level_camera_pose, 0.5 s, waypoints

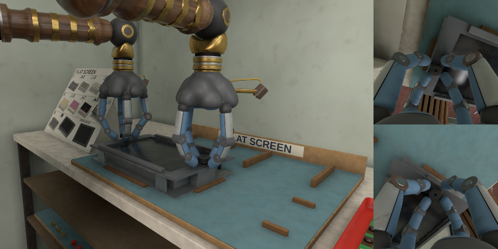R 41 170 544, 0 100 0, -80 0 -60, 38, tips 0 -29 179, 28 0 179, 0 28 179, -28 0 178. L -178 170 754, 0 100 0, 94 0 35, 37, tips 0 28 179, 28 0 179, 0 -28 179, -28 0 178. Camera 1026, 0 18 98, 100 -2 0
R510543386500600500420500440038t500500500i500500500m500500500r500500500 L455543439500600500594500535037t500500500i500500500m500500500r500500500

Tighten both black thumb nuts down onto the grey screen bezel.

R510543386500600500418501443008t500509498i489500497m500489497r510500497 L455543439500600500595501532008t500491498i489500497m500511497r509500498
